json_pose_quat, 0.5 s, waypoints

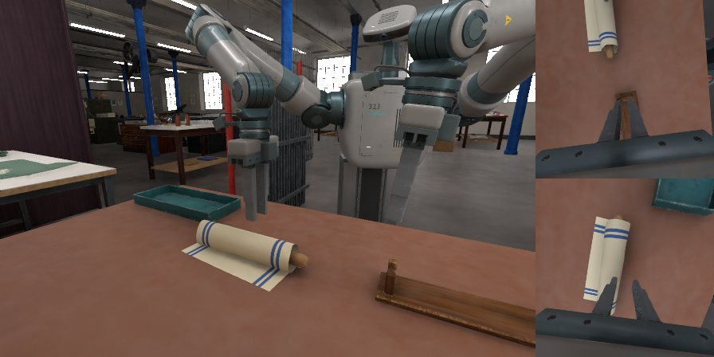R 507 -387 91, 0 0 -100, -92 40 0, 34. L 631 -134 150, -5 -13 -99, -92 40 0, 16. Base. Camera 1059 -285 310, -96 -13 -25, -13 99 -2
{"right": {"position": [0.507, -0.387, 0.091], "rotation": [0.001, 0.550, -0.835, 0.000], "gripper": 0.034}, "left": {"position": [0.631, -0.134, 0.150], "rotation": [0.058, 0.546, -0.835, 0.038], "gripper": 0.016}, "base": [0.000, 0.000, 0.000]}

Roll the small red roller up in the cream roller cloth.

{"right": {"position": [0.516, -0.390, 0.063], "rotation": [-0.001, 0.548, -0.837, -0.001]}, "left": {"position": [0.631, -0.135, 0.150], "rotation": [0.058, 0.547, -0.834, 0.038]}}
